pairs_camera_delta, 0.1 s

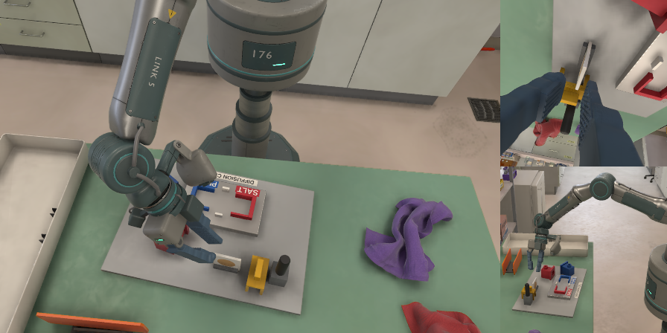R -73 143 678, 45 60 66, 22 -79 57, 22. Camera 760, 7 -56 -83

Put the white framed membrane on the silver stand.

position x=+9 y=+12 z=+15 rotation rx=+0.3 ry=-0.1 rz=-0.3
